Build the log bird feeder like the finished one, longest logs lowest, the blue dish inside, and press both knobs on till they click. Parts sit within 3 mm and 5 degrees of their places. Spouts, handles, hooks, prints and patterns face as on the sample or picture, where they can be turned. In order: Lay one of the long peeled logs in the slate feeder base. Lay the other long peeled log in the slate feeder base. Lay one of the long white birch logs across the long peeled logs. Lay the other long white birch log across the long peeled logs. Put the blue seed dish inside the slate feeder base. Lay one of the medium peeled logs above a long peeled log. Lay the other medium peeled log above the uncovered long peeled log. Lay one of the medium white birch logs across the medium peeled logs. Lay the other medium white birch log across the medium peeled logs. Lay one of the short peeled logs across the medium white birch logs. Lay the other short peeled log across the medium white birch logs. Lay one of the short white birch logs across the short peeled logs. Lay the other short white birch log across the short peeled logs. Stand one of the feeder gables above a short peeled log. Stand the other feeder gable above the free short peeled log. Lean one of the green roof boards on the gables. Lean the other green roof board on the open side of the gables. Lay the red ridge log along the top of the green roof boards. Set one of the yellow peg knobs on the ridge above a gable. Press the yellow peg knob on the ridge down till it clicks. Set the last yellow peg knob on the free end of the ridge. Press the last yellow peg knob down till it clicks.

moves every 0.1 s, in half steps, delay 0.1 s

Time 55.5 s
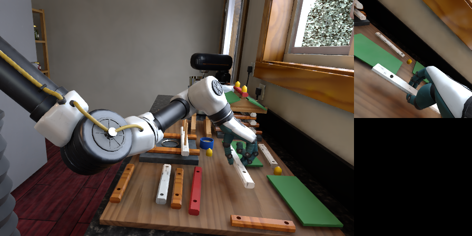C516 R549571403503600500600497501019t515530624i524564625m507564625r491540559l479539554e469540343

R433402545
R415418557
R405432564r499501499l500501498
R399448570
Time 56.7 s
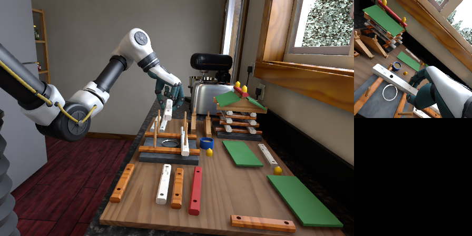C516 R495545440503600500600497501019t515530624i524564625m507564625r490543556l478542551e435545385

R461518524
R482516509
R492508502
hold
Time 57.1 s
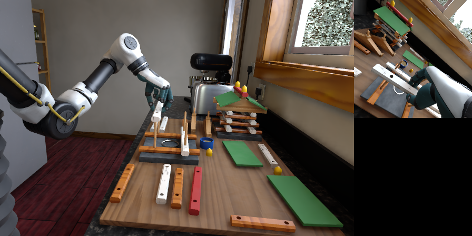C516 R488549445503600500600497501019t515530624i524564625m507564625r490543556l478542551e425545389

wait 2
Rl501498501
R497496499
Rl501498502
Rl501499502
Rl501499502
Rl501499501
hold
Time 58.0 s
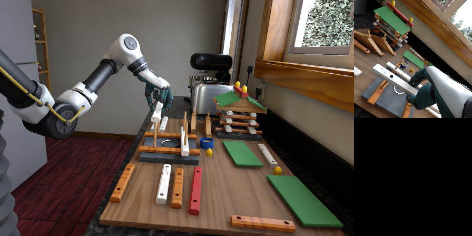C516 R488549445503600500600497501019t515530624i524564625m507564625r490543556l479539553e425545389

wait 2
R496500497502502499500
R496504497504502498500
R495508498504502498500
R496508500
R497508499
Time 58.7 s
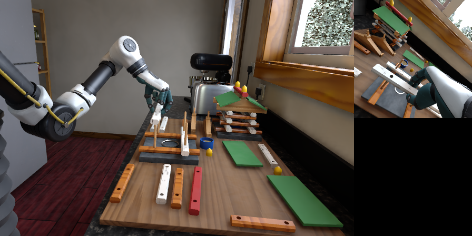C516 R488551445503600502600497499019t515530624i524564625m507564625r490543556l479539553e424546388

R497510499
hold
hold
hold
